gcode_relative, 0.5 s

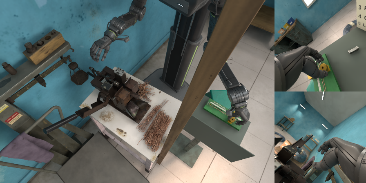R 535 -82 286, 64 17 -74, 72 20 67, 35, tips 12 15 105, 18 63 106, 3 63 105, -10 64 102, -23 65 92. L 204 577 84, 5 -9 -99, 30 -95 10, 32, tips 12 -15 105, 20 -58 106, 6 -60 105, -8 -34 55, -18 -33 50. Base. Camera 771 460 925, -33 -38 -87, -73 69 -2

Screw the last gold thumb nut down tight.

T1 G91 G1 X1.0 Y-0.2 Z-0.5 A0.0 B0.0 C0.0 S35.6
T2 G91 G1 X0.3 Y-2.3 Z-1.5 A-0.4 B0.4 C-2.9 S5.0
T2 M100 (thumb) 1.3 -14.7 -5.1
T2 M100 (index) -1.5 9.0 -2.5
T2 M100 (middle) -1.0 7.4 -2.5
T2 M100 (ring) 0.0 0.1 -1.9
T2 M100 (little) -0.2 0.0 -2.1
